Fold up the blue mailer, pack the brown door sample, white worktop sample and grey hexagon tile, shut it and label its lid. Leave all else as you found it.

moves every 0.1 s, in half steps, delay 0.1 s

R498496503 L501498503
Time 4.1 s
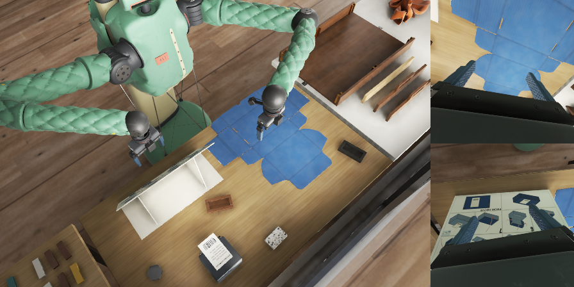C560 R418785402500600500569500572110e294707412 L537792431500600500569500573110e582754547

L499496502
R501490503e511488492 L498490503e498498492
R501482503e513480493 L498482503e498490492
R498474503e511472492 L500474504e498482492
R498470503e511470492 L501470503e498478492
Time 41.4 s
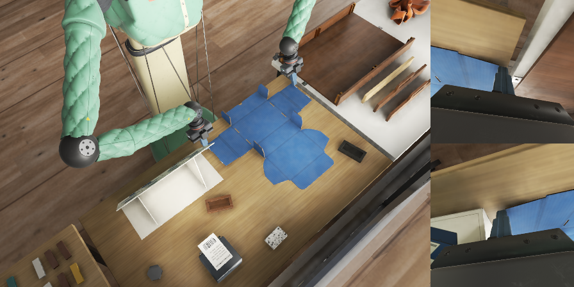C560 R470832434521594472578501562000e379718375 L581832523522594474578499563000e603696624

R533444529e537486495 L459444470
R544454539505498497500e555490498 L447452462499502504500
R560468550513498504500e575494500 L432468449507502513500
R562478549519500512500e582496505 L435478446516500516500
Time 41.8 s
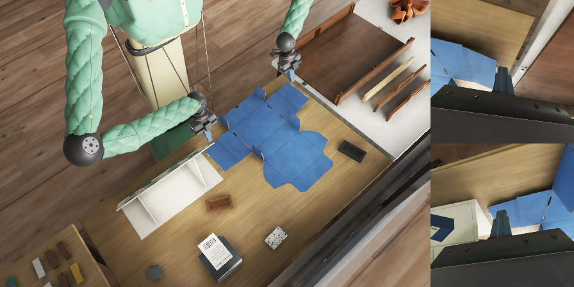C560 R476822440521594473578501562000e385715374 L574822518523594474578498562000e604694624

R562498549524500518500e585502510 L434498448523500520500
R557518547526500518500e579510514 L437518453525500520500
R548538542526500518500 L445538460525500520500
R535548534524500518500 L455548469523500520500e512542401
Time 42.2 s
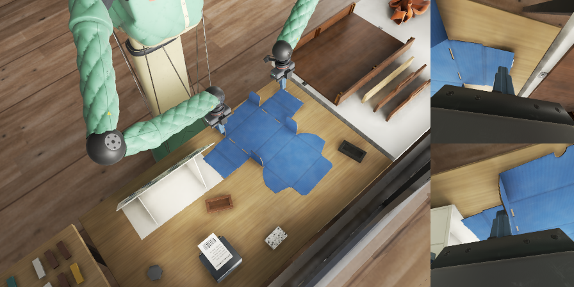C560 R489822450509599488578500563000e402716376 L562822507510599489578500562000e608702608

R520546523515500511500 L470544482515500513500
R510538514507500504500 L482536490507500504500
R501524504 L492522500
R497512501 L496510501
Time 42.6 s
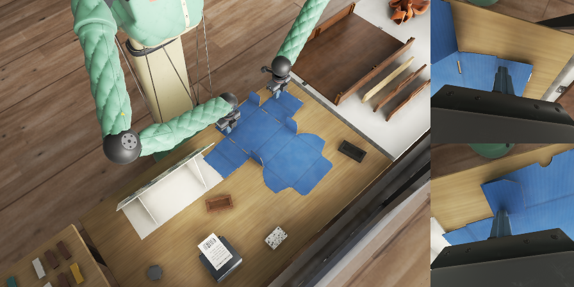C560 R495832455500600500578500563000e410722379 L555832502500600500578500562000e609709594

L499502502
R494496498 L501492503
R486468491e493478489 L510462509
R472438481e477456478 L521434519
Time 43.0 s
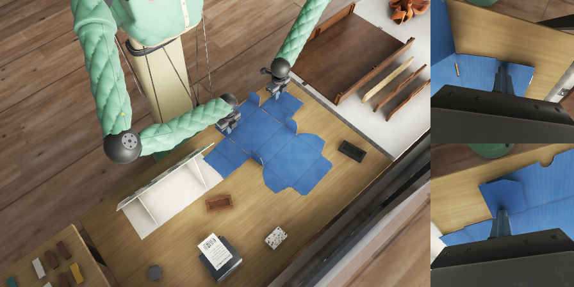C560 R495833455500600500578500563000e410723380 L555833503500600500578499562000e609710593

R453432464e451444470 L541434536
R437450453e431452472 L556450549
R437476453e433468481 L556476549
R454500460e451484489 L546498533
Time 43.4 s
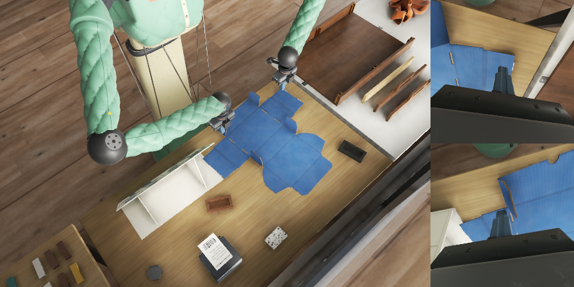C560 R486821448500600500578500563000e399713374 L564821510501600500578499562000e609699606

R490508457 L542508499
R522506448 L544506466
R540504445 L541504448
R538504451e523488499 L536502451
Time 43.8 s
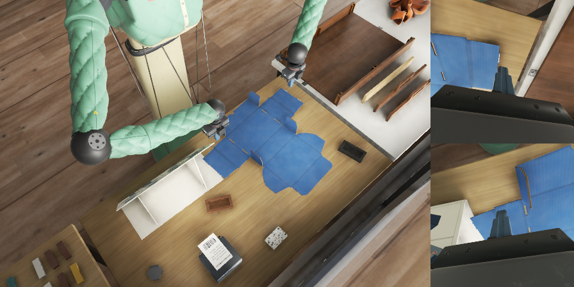C560 R483822438500600500578500563000e392710372 L574822510500600500578500562000e608697609

R522500471e519492500 L522498469
R502496492
hold
hold
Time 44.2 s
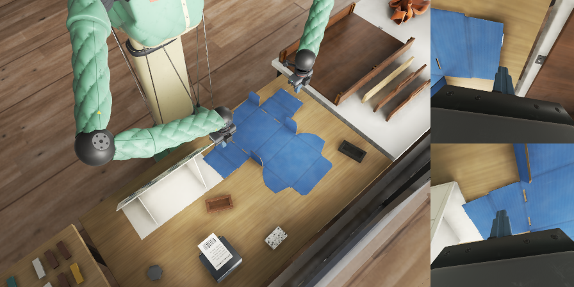C560 R489823431500600500578500563000e394708372 L579823503500600501578499562000e609698605

hold
hold
R501500498 L501500498
R501500496 L503500499
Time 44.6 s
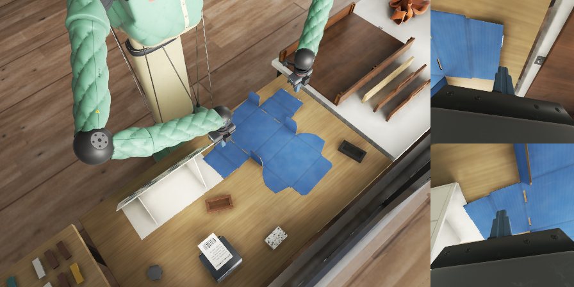C560 R489822432500600500578500563000e394708372 L579822504501600500578499562000e609698605

L500500500
hold
hold
hold
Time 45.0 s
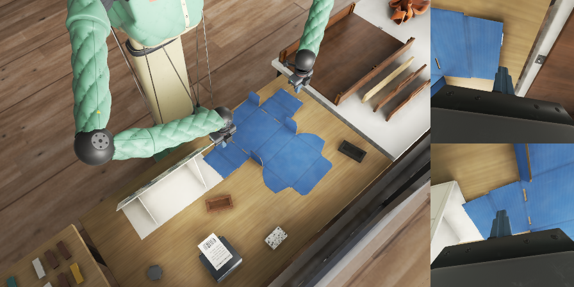C560 R489823431500600500578500563000e394708372 L580823503500600500578499562000e609698605

R533506521500496500517 L496502505500496500500
R572516544500492500533e592524520 L495508509501494498500
R591520556500490500500e612534531 L496512511503494497500
R590518553500492500540e605530533 L495512511503494497500
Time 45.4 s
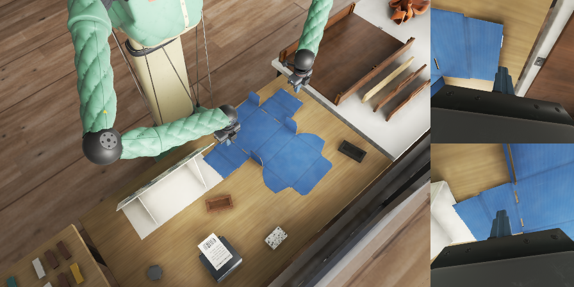C560 R496824435500600500576500565005e403711374 L579824504501600501577499564000e609699605

R586518552500492500523e599530537 L493510508503492499500
R581518548501490498500e592528539 L491508510501492498500
R547522529 L491506510501494496500
R513526512 L491510510501494496500
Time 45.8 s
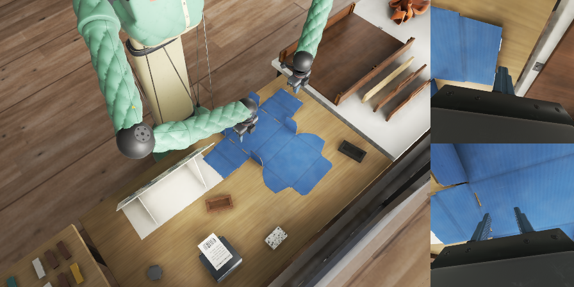C560 R516829446499600500572500570050e423716381 L579827506502600502573497568000e609700604

R496520501 L493518502500496500500
R496512499 L494528498496498505500
R498510499 L494530498494500506500
R499510502 L496520499
